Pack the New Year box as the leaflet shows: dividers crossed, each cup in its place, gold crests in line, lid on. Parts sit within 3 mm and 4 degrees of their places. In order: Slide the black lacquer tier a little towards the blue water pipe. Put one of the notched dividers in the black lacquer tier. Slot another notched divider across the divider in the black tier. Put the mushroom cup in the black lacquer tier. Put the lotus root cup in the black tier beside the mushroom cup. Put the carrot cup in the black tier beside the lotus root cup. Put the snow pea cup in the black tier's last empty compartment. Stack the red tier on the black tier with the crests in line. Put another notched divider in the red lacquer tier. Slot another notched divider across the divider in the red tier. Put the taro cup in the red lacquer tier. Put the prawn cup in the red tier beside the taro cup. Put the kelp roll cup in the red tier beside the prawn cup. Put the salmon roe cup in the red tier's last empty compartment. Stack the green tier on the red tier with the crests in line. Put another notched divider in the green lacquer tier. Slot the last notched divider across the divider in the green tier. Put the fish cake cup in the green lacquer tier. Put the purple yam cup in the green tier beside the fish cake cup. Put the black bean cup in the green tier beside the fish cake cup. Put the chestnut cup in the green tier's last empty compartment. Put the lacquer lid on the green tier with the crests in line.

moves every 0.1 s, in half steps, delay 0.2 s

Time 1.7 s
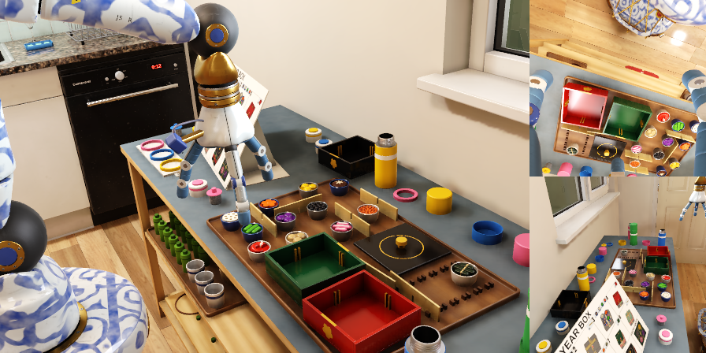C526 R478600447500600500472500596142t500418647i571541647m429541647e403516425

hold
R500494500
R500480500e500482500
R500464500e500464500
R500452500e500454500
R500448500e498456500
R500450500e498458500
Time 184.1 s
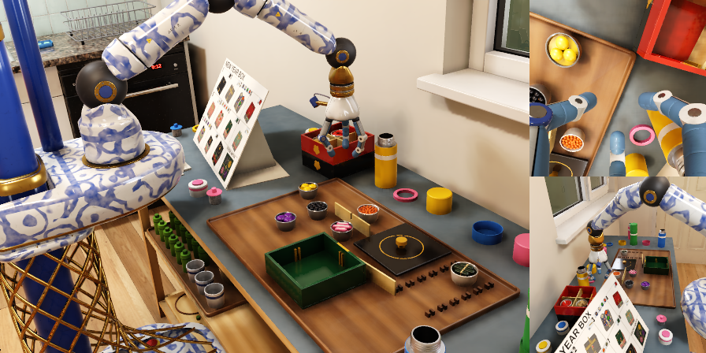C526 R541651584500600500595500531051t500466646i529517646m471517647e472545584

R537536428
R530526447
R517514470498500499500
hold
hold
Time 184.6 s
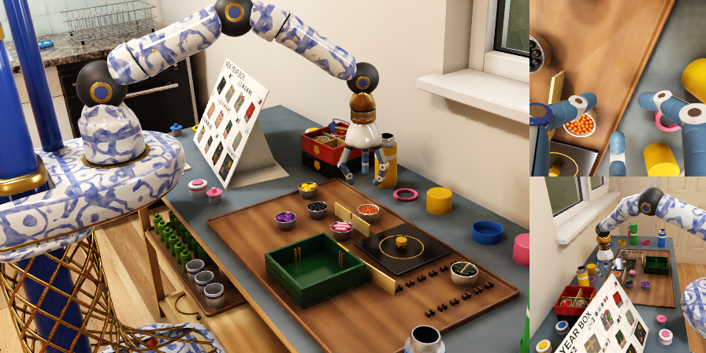C526 R550659567500600500595500531051t500466646i529517646m471517647e479556574

hold
B500498500
B499494500
B499487500
B498480500
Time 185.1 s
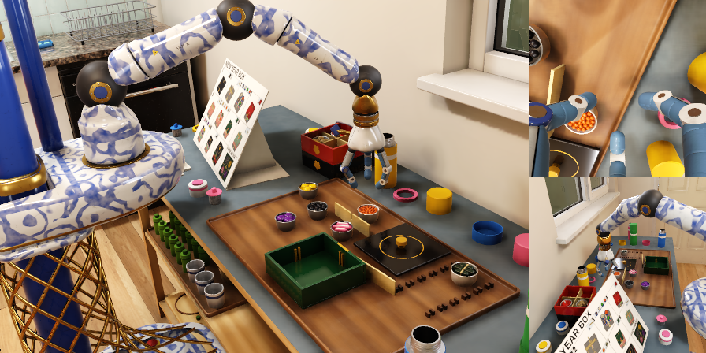C526 R550659567500600500595500531051t500466646i529517646m471517647e479556574

B497472500
B496466500
B496461500
B495456499
B495451499
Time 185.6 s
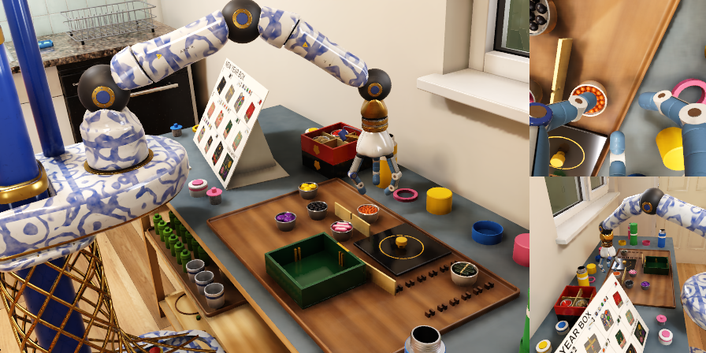C526 R555659555500600500595500531051t500466646i529517646m471517647e485556560

R501500498 B494449500
B494446500
B494444500
B494443499
B494444499
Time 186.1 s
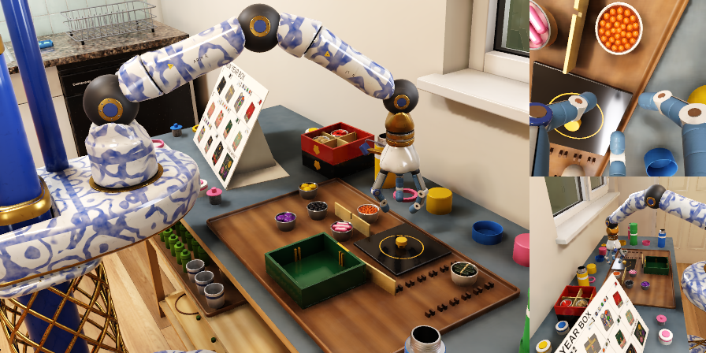C526 R566659527500600500595500531051t500466646i529517646m471517647e496556535

B494446499
B495448500
B495451500
B495455500
B496460500
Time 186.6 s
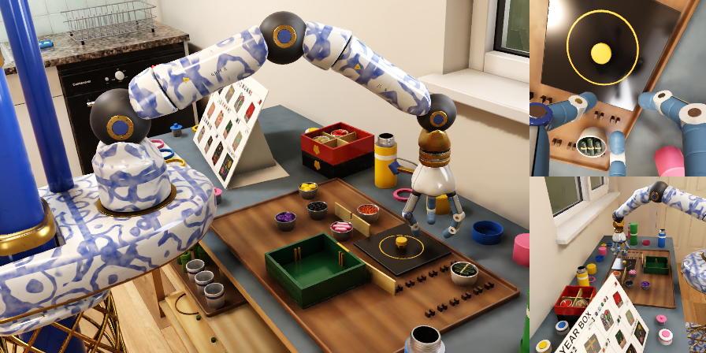C526 R576659503500600500595500530051t500466646i529517646m471517647e507556508

B496466500
B497471500
B498478500
B499485500
B499493500
